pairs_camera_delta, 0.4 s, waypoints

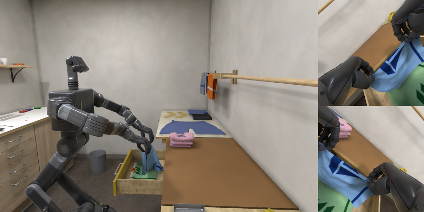R -86 299 1226, 26 95 17, 96 -26 -4, 0, tips 17 44 122, 21 58 125, 4 58 125, -13 53 122, -28 55 110. L -75 267 1402, 26 96 8, -90 21 38, 0, tips 17 -44 122, 21 -59 125, 4 -57 125, -12 -53 122, -27 -55 109. Base. Camera 1390, -1 -98 -18

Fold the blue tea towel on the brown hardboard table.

R: position x=+19 y=-59 z=-11 rotation rx=+0.0 ry=-0.2 rz=+0.8 thumb thumb_x=+0 thumb_y=+10 thumb_z=-4 index index_x=-1 index_y=-10 index_z=-3 middle middle_x=+0 middle_y=-4 middle_z=-2 ring ring_x=+0 ring_y=+0 ring_z=+0 little little_x=+0 little_y=+1 little_z=+0 | L: position x=+19 y=-59 z=-11 thumb thumb_x=+1 thumb_y=-12 thumb_z=-5 index index_x=-1 index_y=+11 index_z=-4 middle middle_x=+0 middle_y=+5 middle_z=-2 ring ring_x=+0 ring_y=+0 ring_z=+0 little little_x=+0 little_y=-1 little_z=+0 | base forward=+0 left=+1 turn_left=+0.0
